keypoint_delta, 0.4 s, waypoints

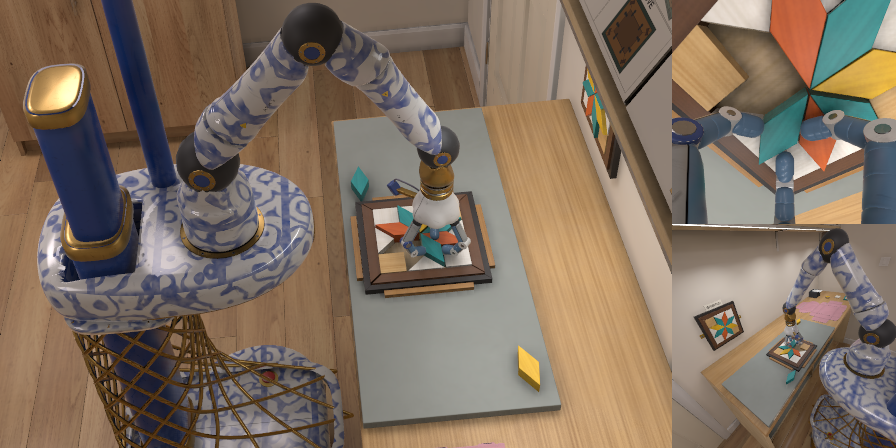R 94 1384 1291, -2 100 -2, 89 3 45, 35, tips 0 -28 133, 21 13 132, -20 13 132. Base. Camera 2230, -5 71 70, 100 7 0

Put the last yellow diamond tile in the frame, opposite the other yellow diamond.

R500485496493501497514500507t500496499i506502500m493503500 B500500500
